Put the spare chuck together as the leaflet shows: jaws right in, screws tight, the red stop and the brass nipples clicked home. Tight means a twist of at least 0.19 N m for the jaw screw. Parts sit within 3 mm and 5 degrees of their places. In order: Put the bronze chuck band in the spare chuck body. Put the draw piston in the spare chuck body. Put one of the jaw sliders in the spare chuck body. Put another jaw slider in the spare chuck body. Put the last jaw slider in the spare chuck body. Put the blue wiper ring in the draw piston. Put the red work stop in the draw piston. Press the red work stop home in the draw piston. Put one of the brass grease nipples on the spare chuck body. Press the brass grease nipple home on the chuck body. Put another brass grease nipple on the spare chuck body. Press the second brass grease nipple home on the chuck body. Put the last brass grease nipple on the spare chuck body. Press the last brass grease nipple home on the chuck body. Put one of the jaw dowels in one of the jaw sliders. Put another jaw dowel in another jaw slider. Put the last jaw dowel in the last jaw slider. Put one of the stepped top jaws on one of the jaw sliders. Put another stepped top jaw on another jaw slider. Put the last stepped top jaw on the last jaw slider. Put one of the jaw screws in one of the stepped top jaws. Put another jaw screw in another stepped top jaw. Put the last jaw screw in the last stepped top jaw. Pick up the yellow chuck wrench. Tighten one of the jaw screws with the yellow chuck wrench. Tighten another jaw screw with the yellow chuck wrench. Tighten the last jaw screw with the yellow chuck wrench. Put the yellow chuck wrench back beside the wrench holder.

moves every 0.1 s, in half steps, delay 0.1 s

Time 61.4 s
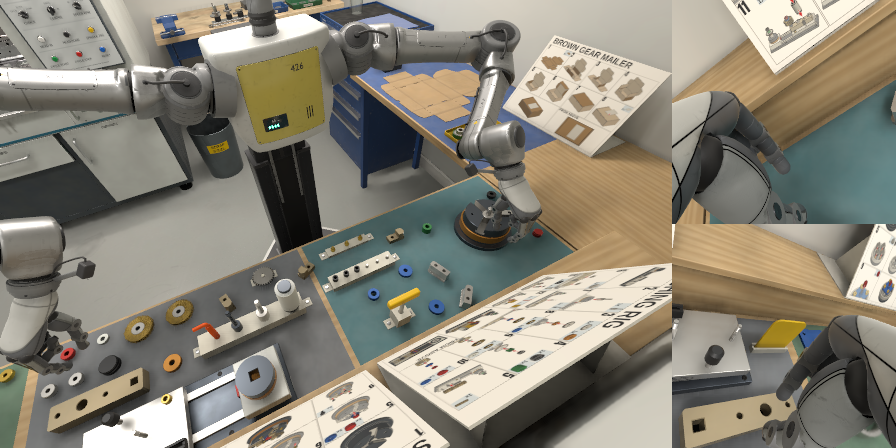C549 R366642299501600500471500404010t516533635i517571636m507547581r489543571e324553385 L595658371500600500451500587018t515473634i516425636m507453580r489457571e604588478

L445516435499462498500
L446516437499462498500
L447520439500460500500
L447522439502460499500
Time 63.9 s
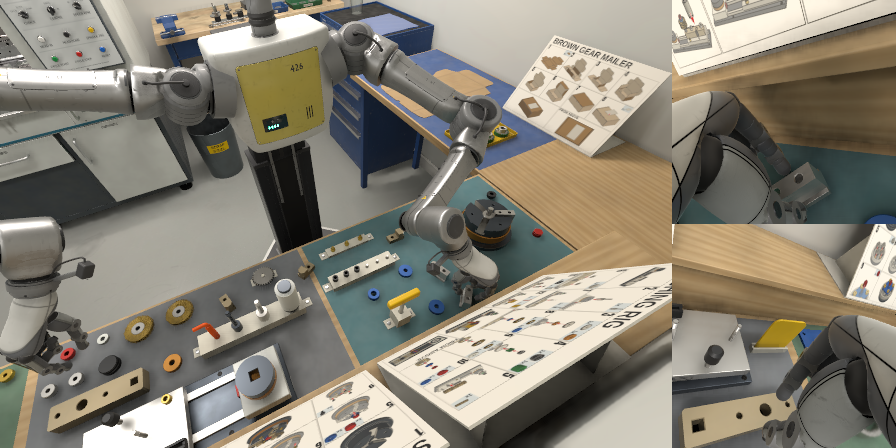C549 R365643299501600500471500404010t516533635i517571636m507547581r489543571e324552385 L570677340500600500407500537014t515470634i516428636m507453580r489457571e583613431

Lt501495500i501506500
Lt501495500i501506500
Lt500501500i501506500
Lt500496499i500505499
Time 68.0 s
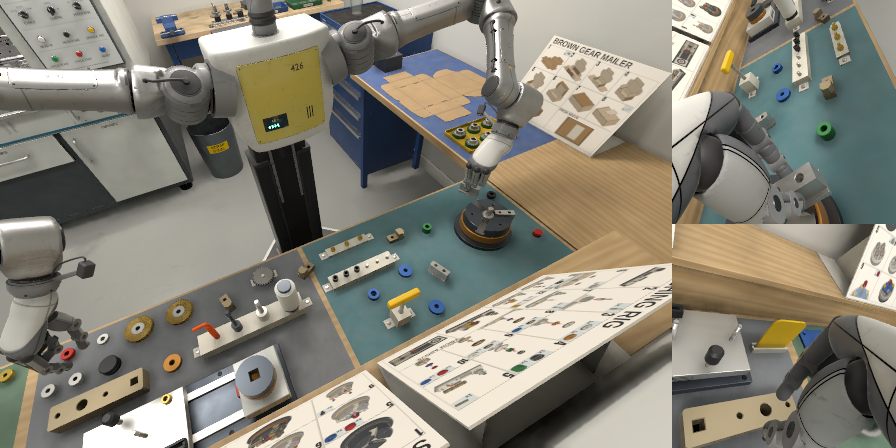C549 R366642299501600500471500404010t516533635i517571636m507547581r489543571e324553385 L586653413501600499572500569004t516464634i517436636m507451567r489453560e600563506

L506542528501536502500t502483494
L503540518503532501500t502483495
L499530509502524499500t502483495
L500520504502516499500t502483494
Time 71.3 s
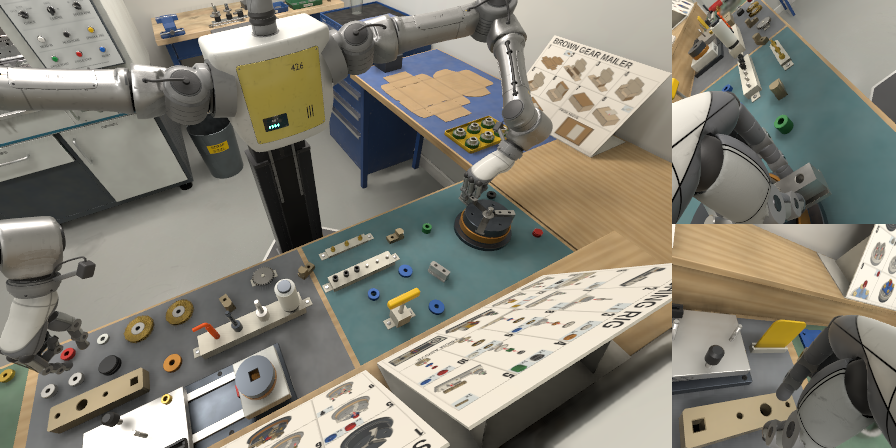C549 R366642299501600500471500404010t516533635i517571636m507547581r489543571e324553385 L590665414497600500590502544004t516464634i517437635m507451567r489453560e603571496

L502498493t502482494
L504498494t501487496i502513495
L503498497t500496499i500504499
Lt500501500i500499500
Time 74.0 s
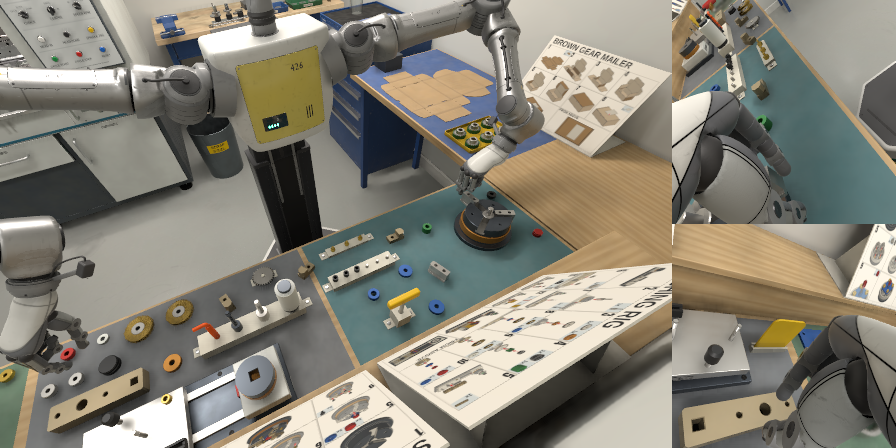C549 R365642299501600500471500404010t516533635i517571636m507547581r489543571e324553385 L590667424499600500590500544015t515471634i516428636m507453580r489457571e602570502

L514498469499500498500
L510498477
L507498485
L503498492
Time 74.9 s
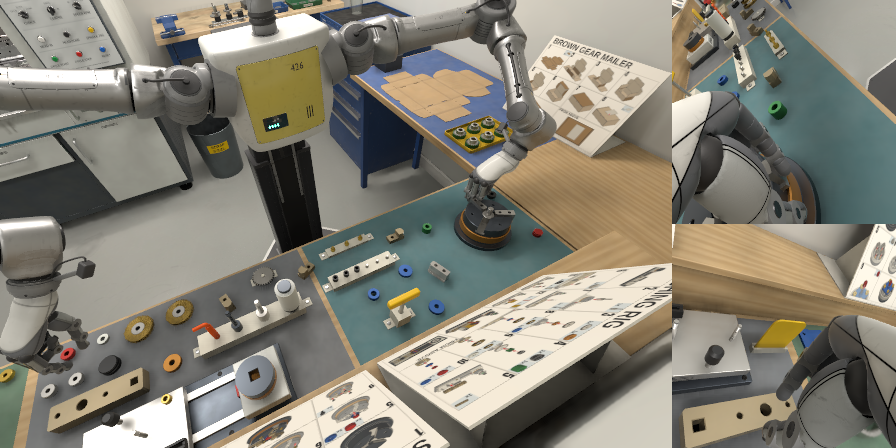C549 R366642299501600500471500404010t516533635i517571636m507547581r489543571e324553385 L595667416500600500590500543014t515471634i517428635m507453580r489457571e603573497

L494494513
L496488506
L499482503
L498476501t500502500i500498501
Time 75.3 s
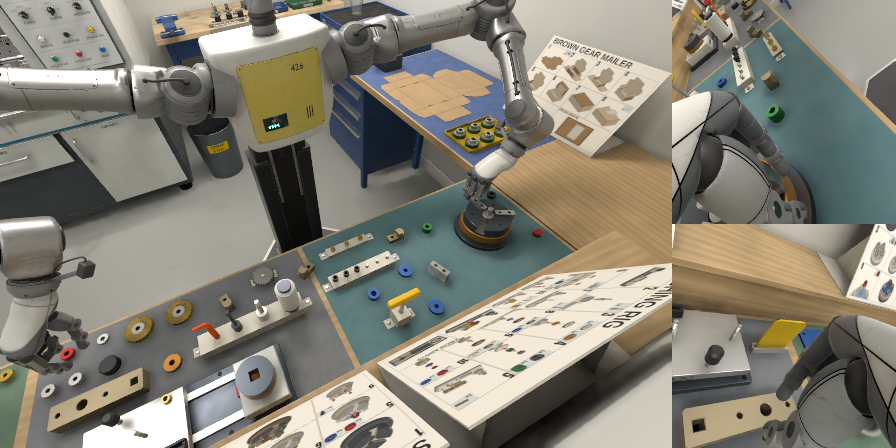C549 R366642299501600500471500404010t516533635i517571636m507547581r489543571e324553385 L594666418500600500590500544015t515471634i516428635m507453580r489457571e603571498

L493468492500498500500i500497501
L486460480500496500500i500498500
L469462452500492500500
L453468428500488500500
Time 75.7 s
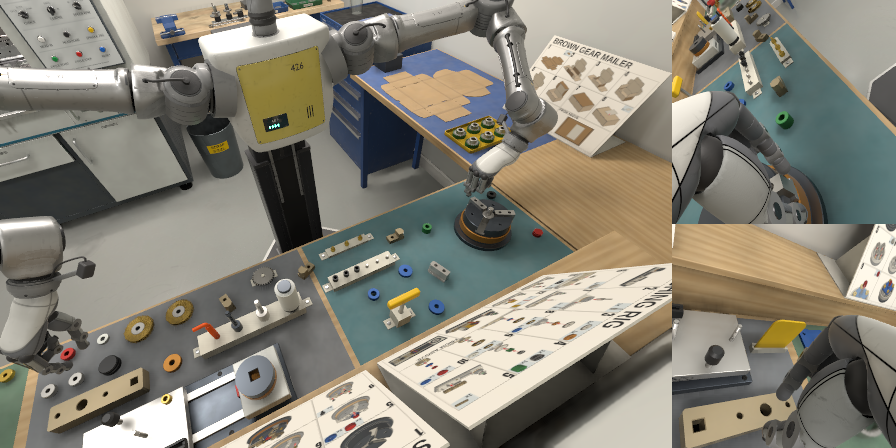C549 R366642299501600500471500404010t516533635i517571636m507547581r489543571e324553385 L593661416500600500590500544017t515473634i516426636m507453580r489457571e602569499

L441482411500486500500e508506437
L438492406500486500500
L437502406498488501500
L437508408498488501500
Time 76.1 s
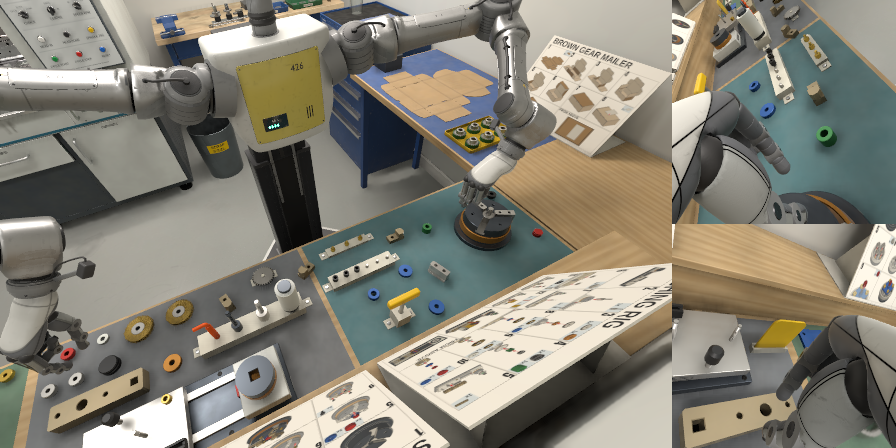C549 R366643299501600500471500404010t516533635i517571636m507547581r489543571e324553385 L582656398501600501585499553018t515473634i516426635m507453580r489457571e604570488

L440514410498486501500
L440520410497486499500e494518410
L440526410497486499500e488516408
L442532411497486499500
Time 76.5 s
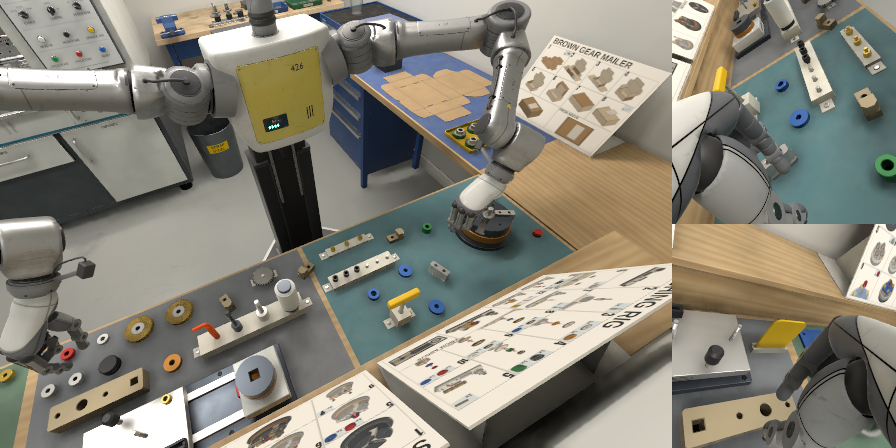C549 R366642299501600500471500404010t516533635i517571636m507547581r489543571e324553385 L570659379500600501580499560018t515473634i516426635m507453580r489457571e603574471

L449542421497488499500
L458548435497490499500
L474546461497492499500
L487534482496494501500
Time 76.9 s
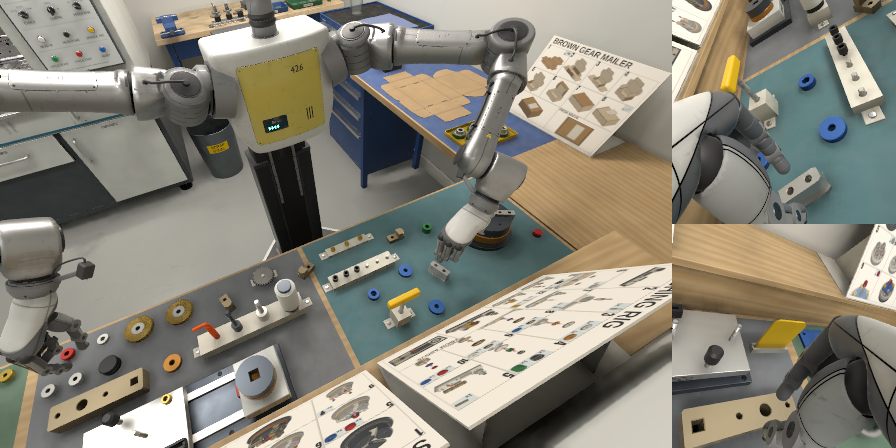C549 R365643299501600500471500404010t516533635i517571636m507547581r489543571e324553385 L559667362500600502574499567018t515473634i516426635m507453580r489457571e600579454

L497518497
L501506502497498499500
hold
hold
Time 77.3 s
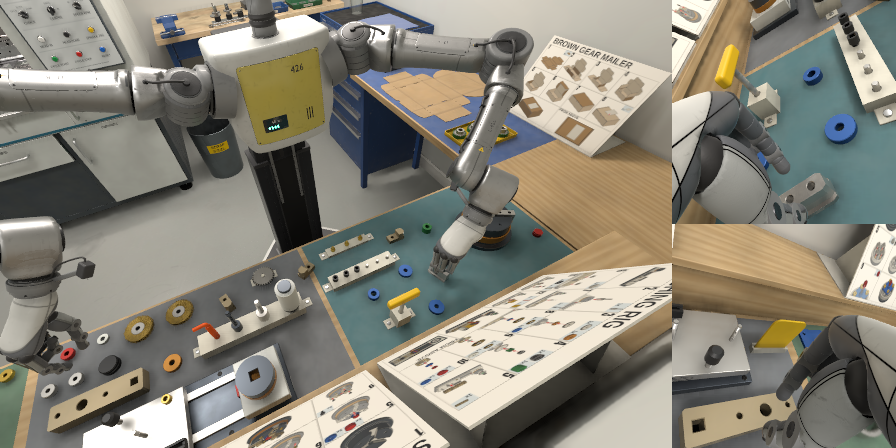C549 R366642299501600500471500404010t516533635i517571636m507547581r489543571e324553385 L557671359500600500573500569018t515473634i516426635m507453580r489457571e599582451

L501510504
L501520504
L502526506e496512491
L501522504
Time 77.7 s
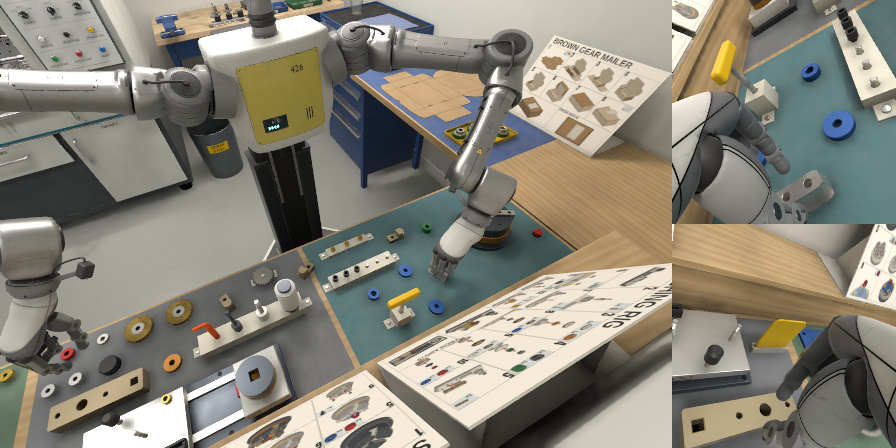C549 R365643299501600500471500404010t516533635i517571636m507547581r489543571e324553385 L557674359501600500572499569018t515473634i516426635m507453580r489457571e599584450

L501512504
L499504503
hold
Lt501497500i500501500
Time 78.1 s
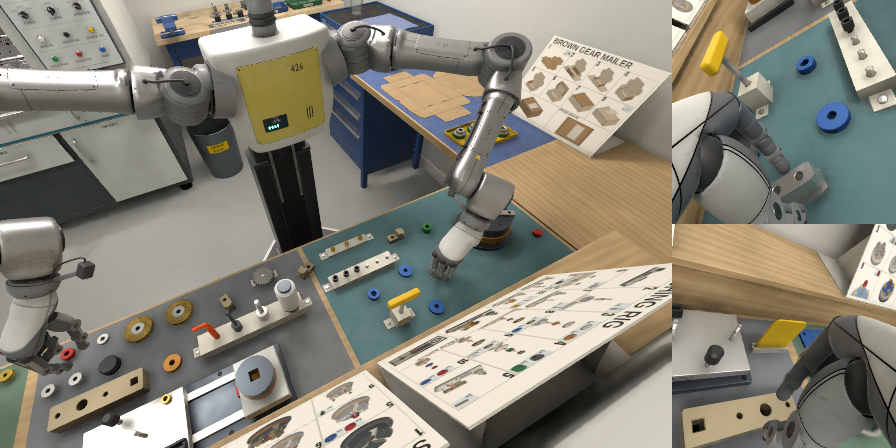C549 R365643299501600500471500404010t516533635i517571636m507547581r489543571e324553385 L557677360501600500572499569018t515473634i516426635m507453580r489457571e599585450

Lt501494500i500505500
Lt501494500
Lt501495500i500505500
Lt501495500i500505500
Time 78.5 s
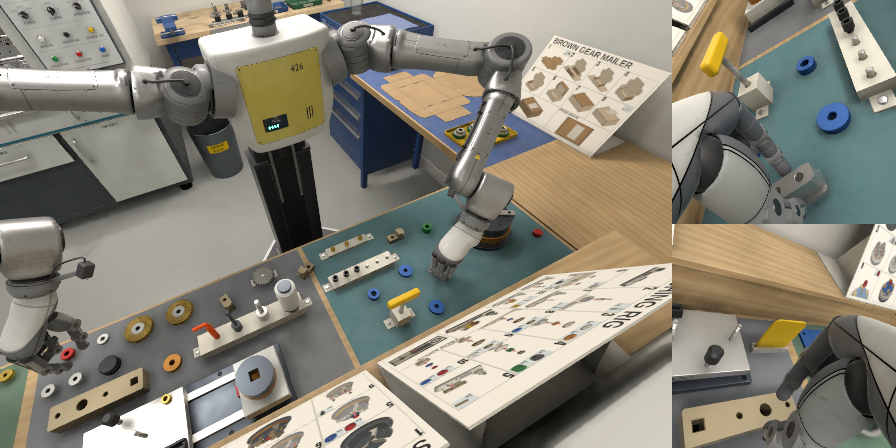C549 R365643299501600500471500404010t516533635i517571636m507547581r489543571e324553385 L557677359501600500572499569011t515468634i516429635m507453580r489457571e599585449

Lt501496500i501505500
Lt501495500i501505500
Lt500497499i500503499
Lt501491497i501509497m500500498r500500498
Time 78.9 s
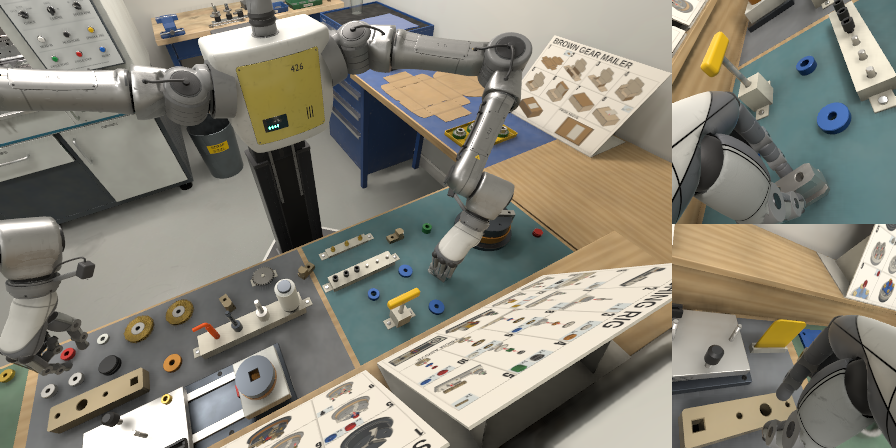C549 R365643299501600500471500404010t516533635i517571636m507547581r489543571e324553385 L557677359501600500572499569005t516464635i517434636m507453580r489457571e599585449

Lt501485495i502515495m500500496r500500497
L501498504t502483494i503517494r500500497
L501490504t502482494m500500497r500500497
L501484504t502483494m500500497r500500497
L501480502500506500500t501483494m500500497r500500497
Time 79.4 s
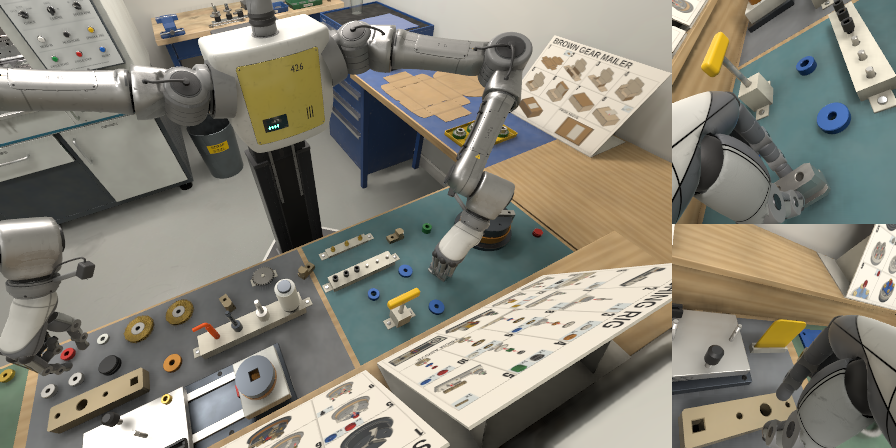C549 R365643299501600500471500404010t516533635i517571636m507547581r489543571e324553385 L557677360501600500572499569003t516463634i517435635m507453576r489456567e599584450

L501480504500514500500t501483494m500500497r500499497
L507478506500524500500t501483494m500500497r500499497
L512474510500530500500t501483494m500500497r500499497
L518474513500534500500t501483494m500500497
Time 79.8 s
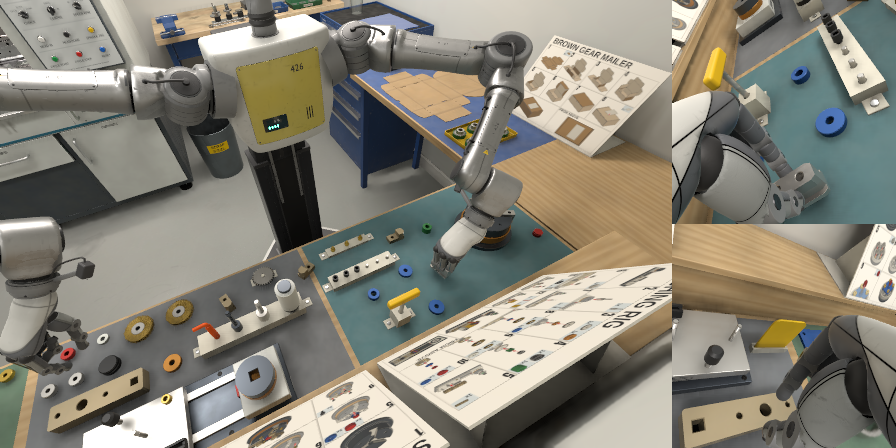C549 R365643299501600500471500404010t516533635i517571636m507547581r489543571e324553385 L558672360501600500580499560003t516463634i517435635m507452572r489455563e599584450

L521476516501536502500t501483495m500500497r500499498
L524480519501538502500t501483495m500499497e495510487
L524482519502538499500t502483494r500498499e494504485
L524484519502538499500t502483494e493504481
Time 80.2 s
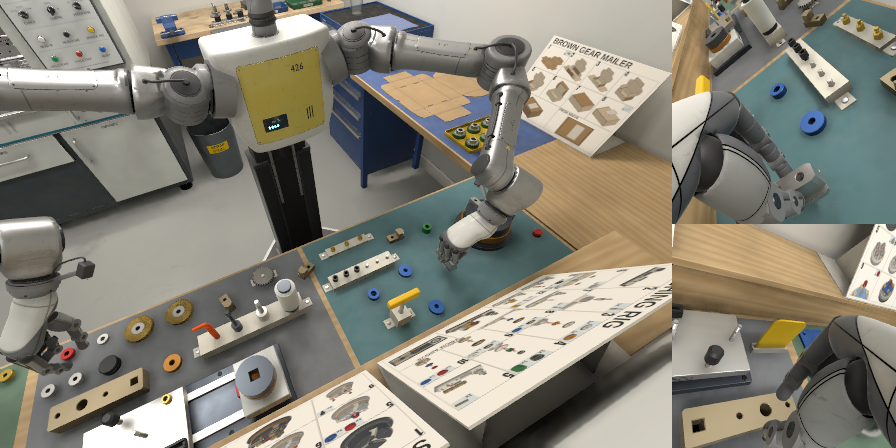C549 R366642299501600500471500404010t516533635i517571636m507547581r489543571e324553385 L563668363500600500593500537003t516463634i517435635m507452568r489454561e599586450

L526486518501536502500t502483494
L529486519501536502500t502483494
L529488521502538499500t502483494
L528490522502538499500t502483494
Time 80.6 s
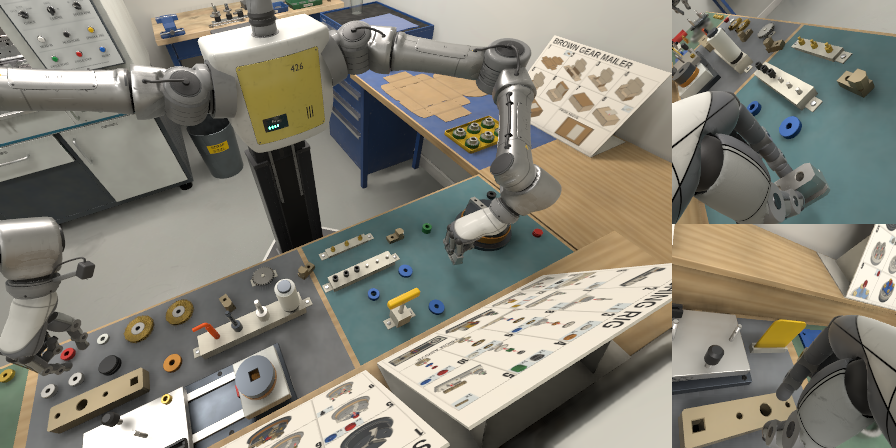C549 R365643299501600500471500404010t516533635i517571636m507547581r489543571e324553385 L568666366500600500599500512003t516463634i517435635m507451568r489453560e598587449

L527492520502536499500t502483494
L529494521502536499500t502483494
L529492521502538499500t502483494e490500478
L528494522502538499500t502483494e490498478
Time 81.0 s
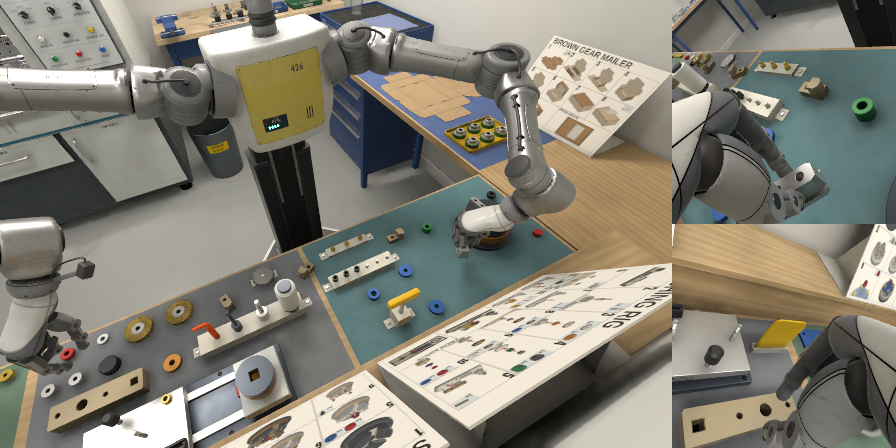C549 R365643299501600500471500404010t516533635i517571636m507547581r489543571e324553385 L574664370500600500599500486003t516463634i517435635m507451568r489453560e597588446

L527494520501538497500t502483494e490502478
L529496519501536497500t502483494e490502478
L529494519500536500500t502483494e490500480
L527498520500534500500t502484494
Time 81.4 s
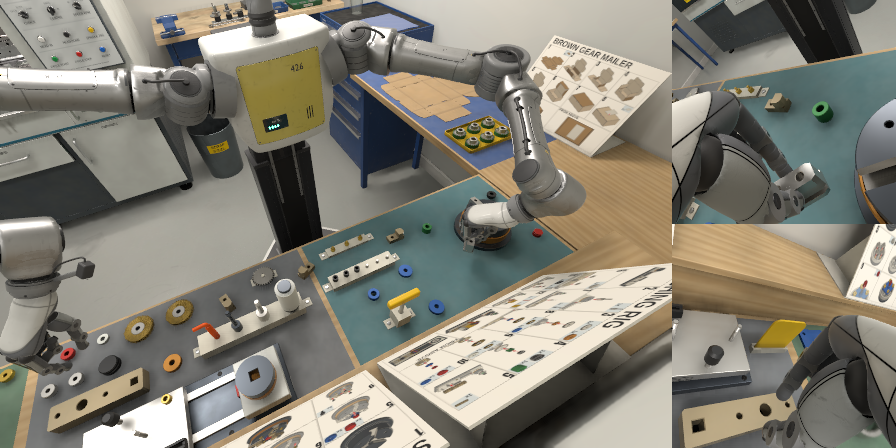C549 R365642299501600500471500404010t516533635i517571636m507547581r489543571e324552385 L578664373500600500593500463003t516463634i517435635m507451568r489453560e596588443

L522500517502530499500t502483494
L516502513501522497500t502483494
L510502509501514497500t502483494
Lt502483494
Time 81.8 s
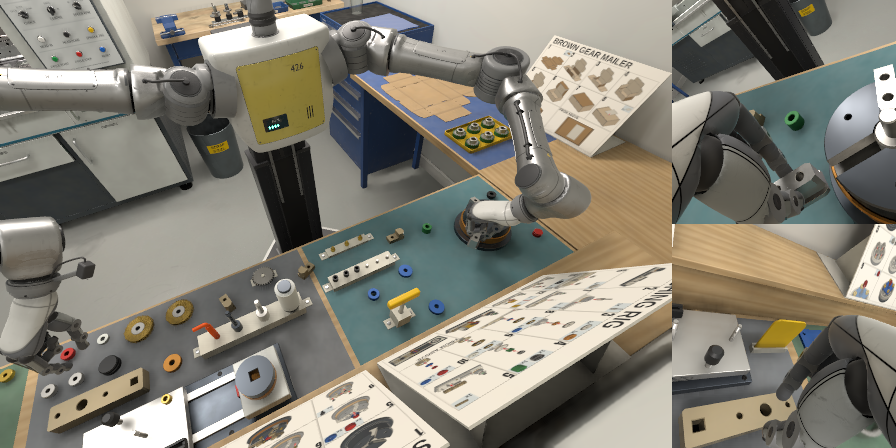C549 R366643299501600500471500404010t516533635i517571636m507547581r489543571e324552385 L583664376500600500583500444003t516463634i517435635m507451568r489453560e595588441

L501498504500502500500
hold
hold
L505498507
L508498510503498501500
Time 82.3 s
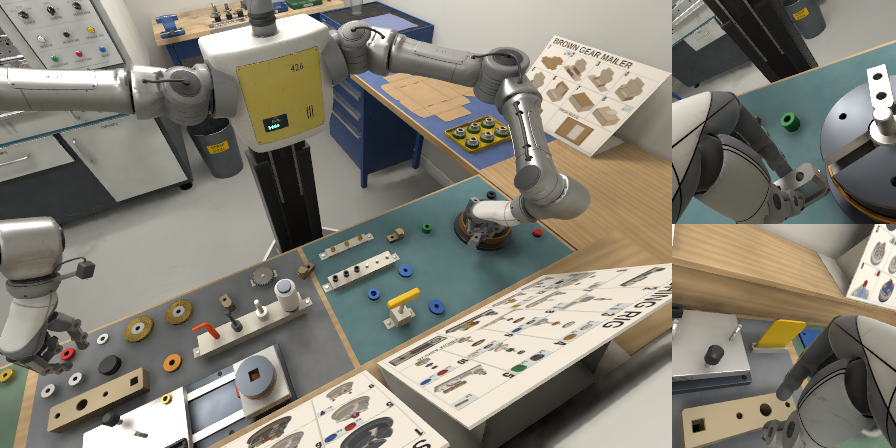C549 R365643299501600500471500404010t516533635i517571636m507547581r489543571e324552385 L583664376500600500582500442003t516463634i517435635m507451568r489453560e594588440

L507498508
hold
hold
hold
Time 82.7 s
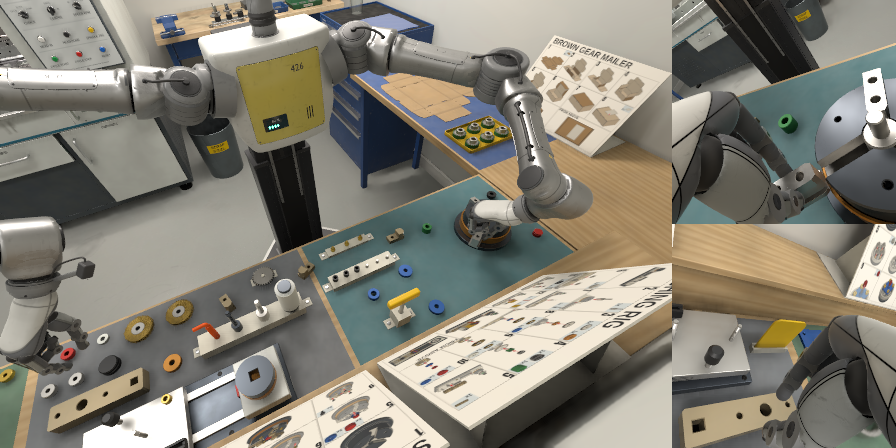C549 R366643299501600500471500404010t516533635i517571636m507547581r489543571e324552385 L585664377500600501582501443003t516463634i517435635m507451568r489453560e595589440

L500496506
L504496509
L507498512
L507500512499498503500
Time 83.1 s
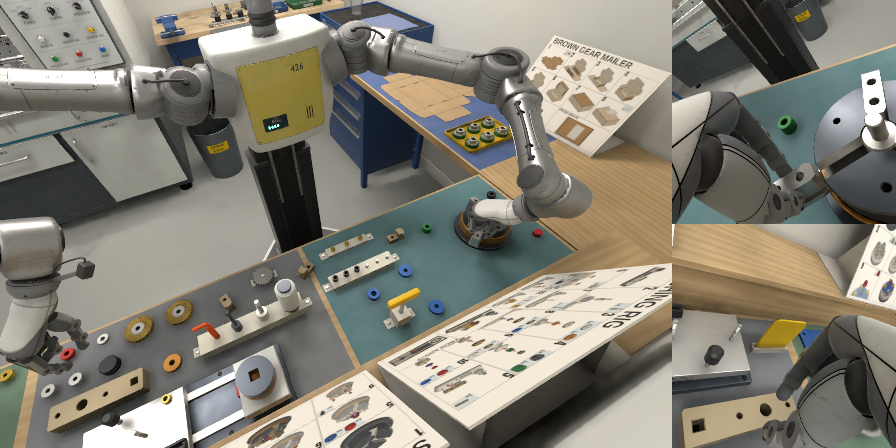C549 R365643299501600500471500404010t516533635i517571636m507547581r489543571e324552385 L585664378500600501582501443003t516463634i517435635m507451568r489453560e595588441

L507500512
L506500510500500500500
L503498507
hold
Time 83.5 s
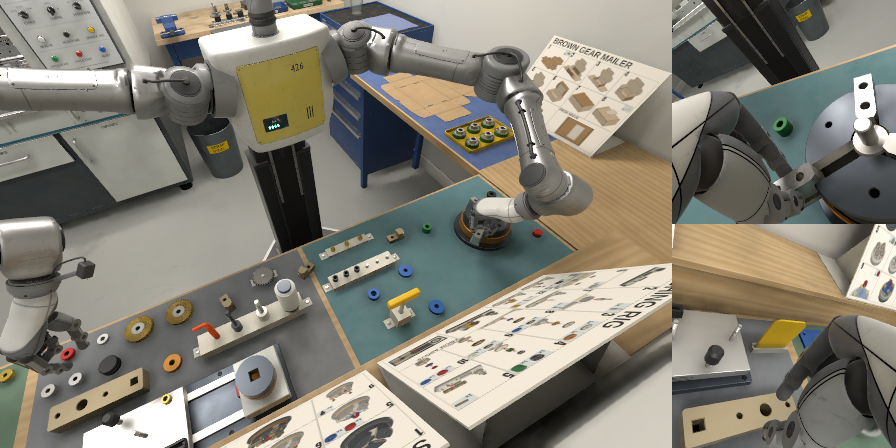C549 R366642299501600500471500404010t516533635i517571636m507547581r489543571e324552385 L586665380499600501582501443003t516463634i517435635m507451568r489453560e596589443

hold
L502498506
L505498509
L506498510
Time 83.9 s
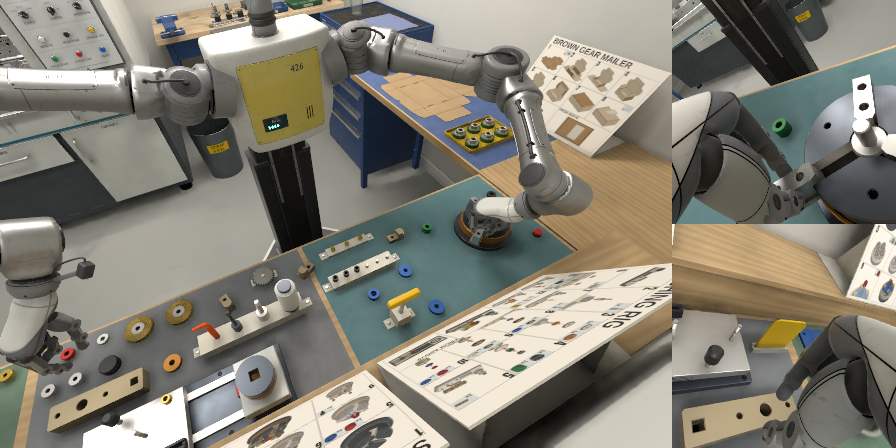C549 R365643299501600500471500404010t516533635i517571636m507547581r489543571e324552385 L586665380499600501582501443003t516463634i517435635m507451568r489453560e596589443

L506498510t502488496i502513496
Lt501496499i501504499
Lt500501500i500499500
hold
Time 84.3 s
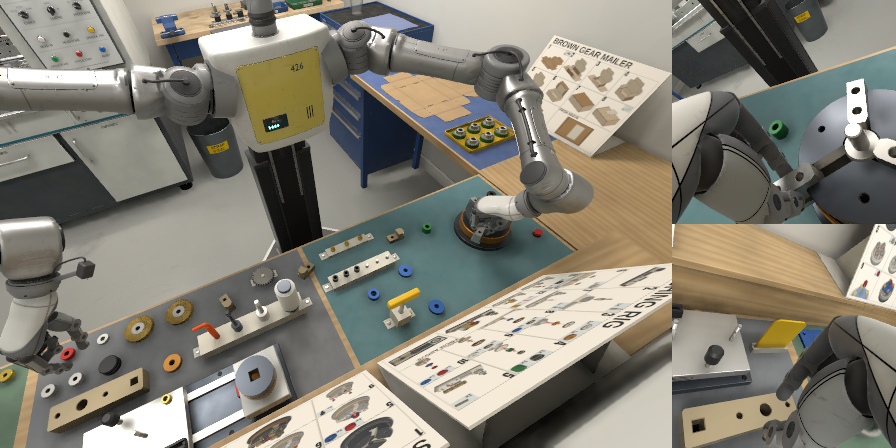C549 R365643299501600500471500404010t516533635i517571636m507547581r489543571e324552385 L587665381499600501582501443005t516463634i518434636m507451568r489453560e596589444

hold
Lt500501500i500499500
Lt500503500i500497500
Lt499507500i499494500m500501503r500501503
Lt499505500i499496500m500501505r500503507
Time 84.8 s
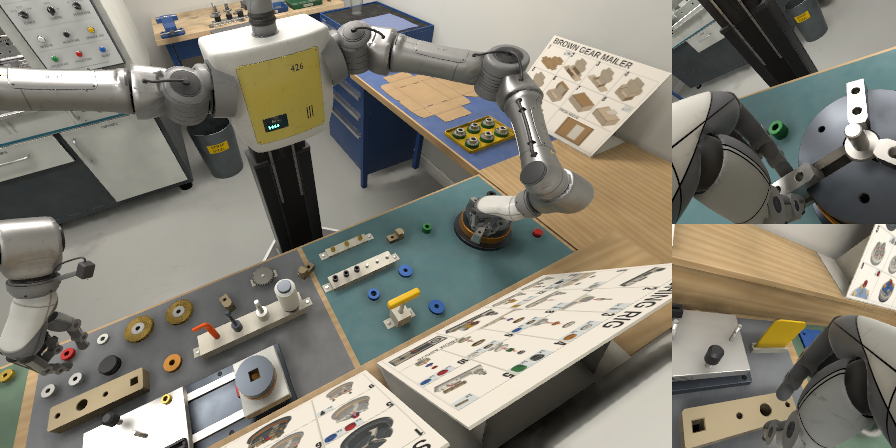C549 R365643299501600500471500404010t516533635i517571636m507547581r489543571e324553385 L587665381499600501582501443008t516466634i517432636m507451568r489453560e596589444

Lm500500506r500503507
Lm500503505r500502506
Lm500502505r500501504
Lm500501504
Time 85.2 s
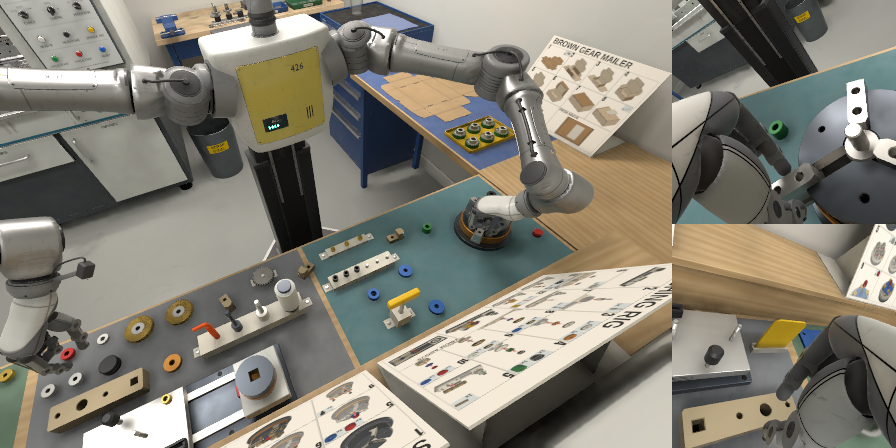C549 R365643299501600500471500404010t516533635i517571636m507547581r489543571e324553385 L587665381499600501582501443014t515471634i516427636m507454575r489457569e596589444

L500498504r500500502
L499496503m499499502
L493498494m499499502
L487498482
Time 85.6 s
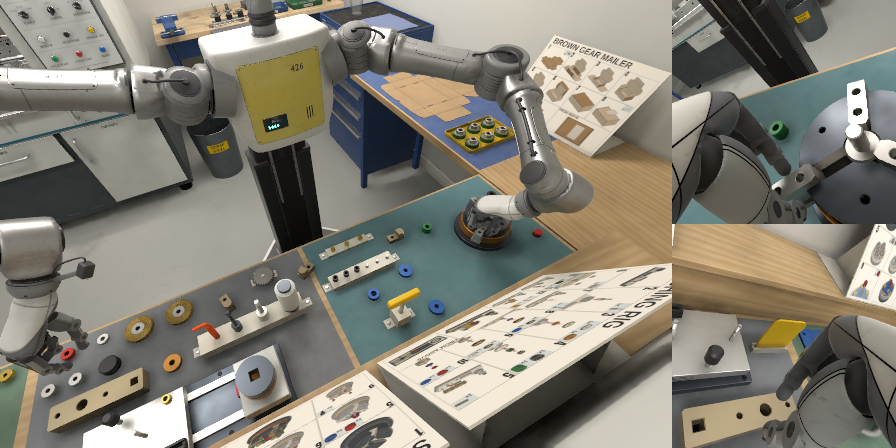C549 R365643299501600500471500404010t516533635i517571636m507547581r489543571e324553385 L587665381499600501582501443014t515471634i516427636m507454578r489457571e596588444

L477498468m500499502e481502462
L474500459e476504454
L494508462497500499500e475508458
L520516475497500497500
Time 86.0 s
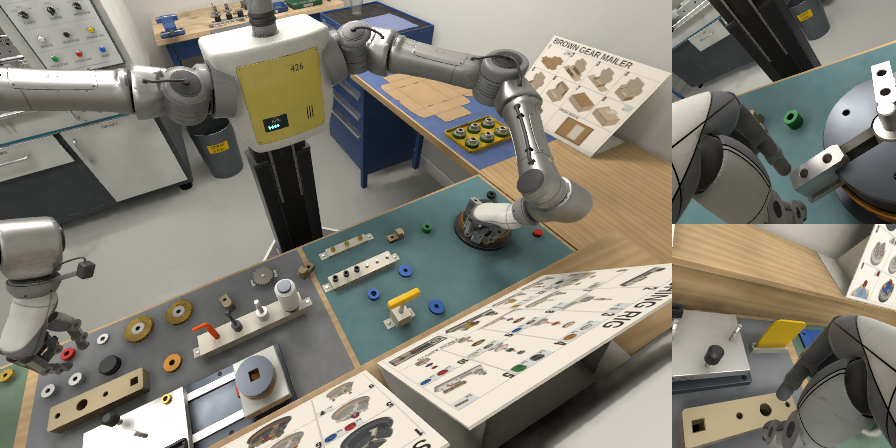C549 R365643299501600500471500404010t516533635i517571636m507547581r489543571e324553385 L583665374499600501582502443014t515471634i517427636m507453580r489457571e593589438

L532512501
L528506523
L524500534
L521498533
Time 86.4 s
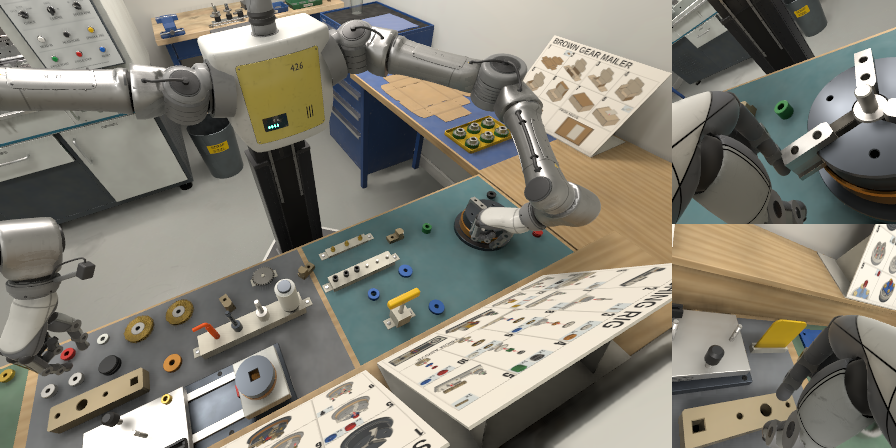C549 R366643299501600500471500404010t516533635i517571636m507547581r489543571e324552385 L588667374500600500582500443014t515471634i516427636m507453580r489457571e592590436

L516498524
L511498517
L506500510
Li500501499
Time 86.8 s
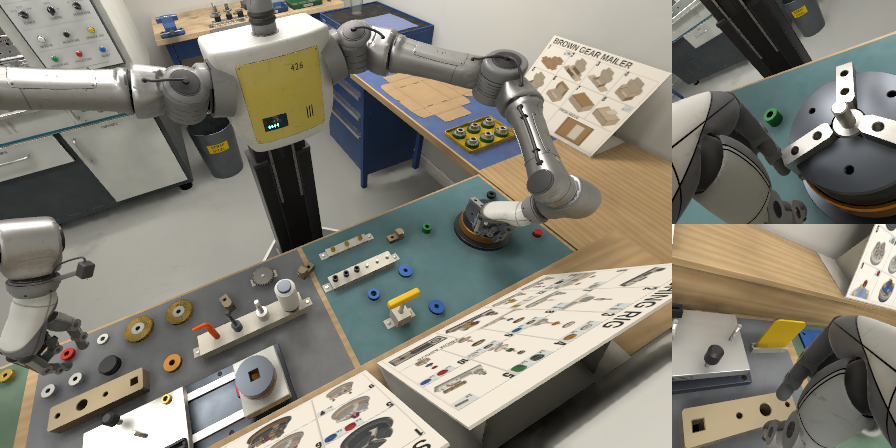C549 R365643299501600500471500404010t516533635i517571636m507547581r489543571e324552385 L591667378500600500583500444015t515471634i516427636m507453580r489457571e594590441

Li500502499
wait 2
L497498497
L493498492
L493494494i500501500
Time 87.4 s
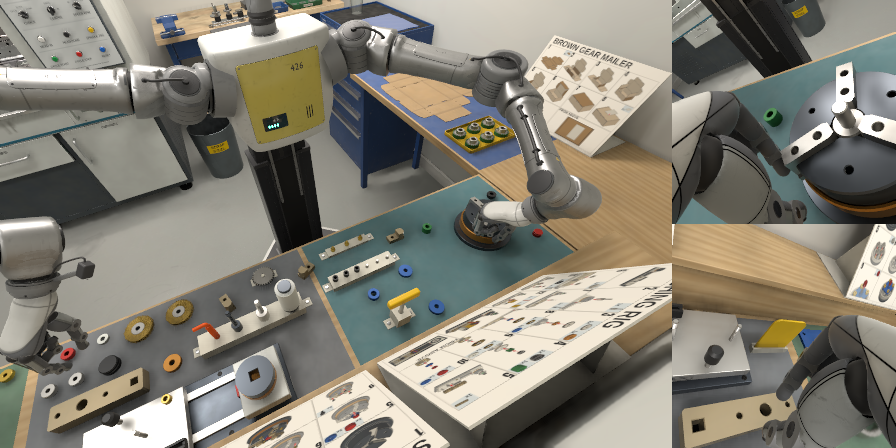C549 R365643299501600500471500404010t516533635i517571636m507547581r489543571e324552385 L591667378500600500583500444014t515471634i516428635m507453581r489457571e594590441

L497488499i500500501
L501482502
L498478501t500502500i500498500
L483476496500494500500t499505500i500495500
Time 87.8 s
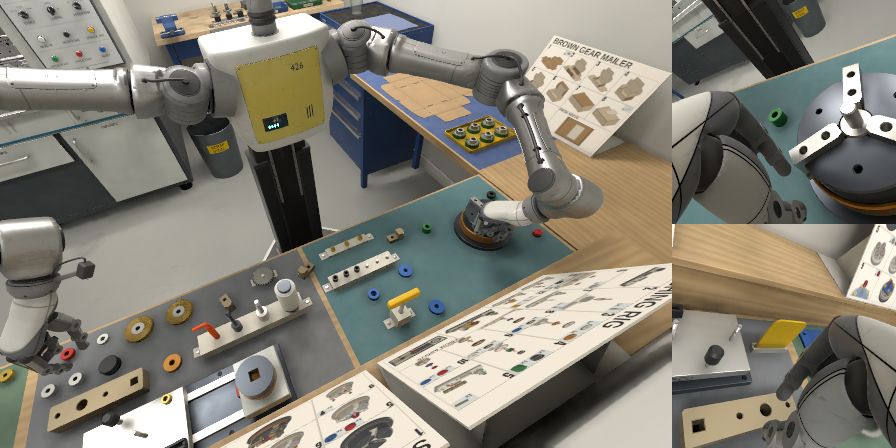C549 R366643299501600500471500404010t516533635i517571636m507547581r489543571e324552385 L590665377500600500582500443014t515471634i516428636m507453581r489457571e594589440

L463476486500488500500t499508500i500492500e498488494
L435484476500480500500e495490487
L411492468500474500500e493494488
L398498464500470500500e490502480
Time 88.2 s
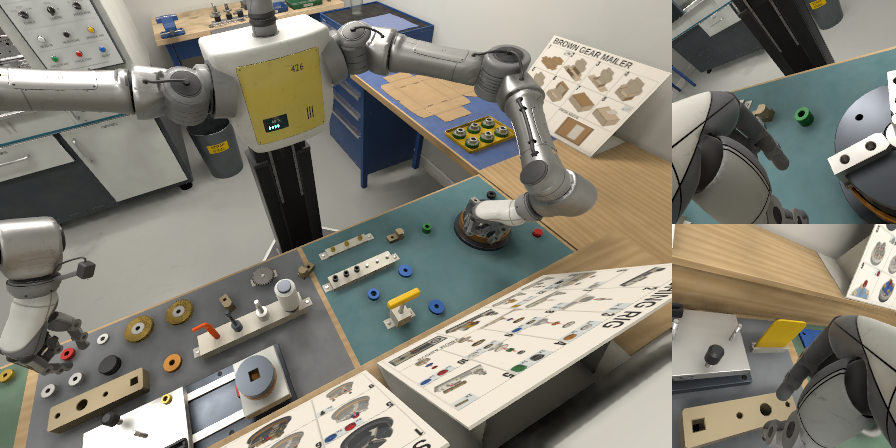C549 R365643299501600500471500404010t516533635i517571636m507547581r489543571e324553385 L581661373501600500588499452026t514478634i517420636m507453581r489457571e594587440

L396504463499470503500e488506481
L395508461499470503500e486512475
L397510460498470501500e484510476
L393514462498470501500e482514470
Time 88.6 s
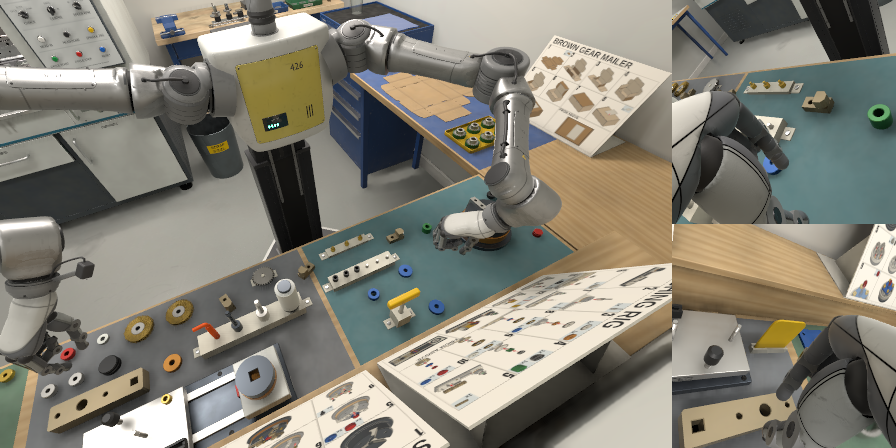C549 R365643299501600500471500404010t516533635i517571636m507547581r489543571e324552385 L559662364501600501596499472026t514479634i517420636m507453581r489457571e592587436

L395512461496468501500e482508470
Re502508495 L396520463497468503500e479516467
L397518460497468503500e472516461
L398524462498470501500e471512462
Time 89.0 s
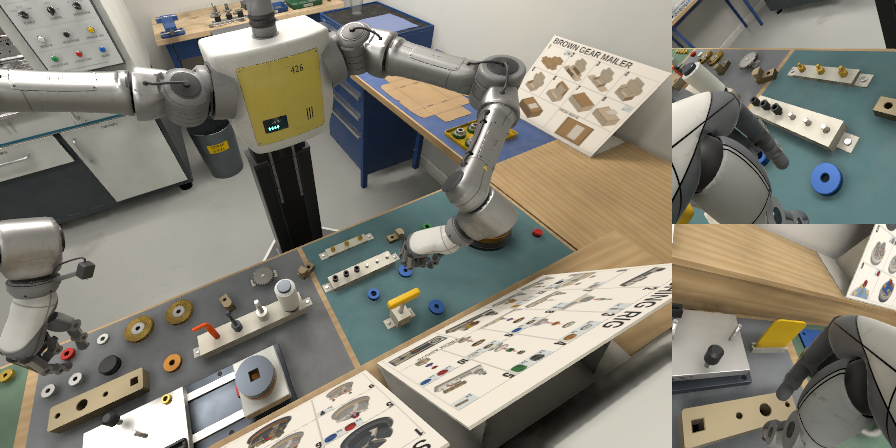C549 R365642299501600500471500404010t516533635i517571636m507547581r489543571e324553385 L538665356501600501600499494026t514479634i517420636m507453581r489457571e589589430

L398530464498470501500e467516459
L405530465496472501500e465518458
L418532469496474501500e467514463
L443532481496480501500
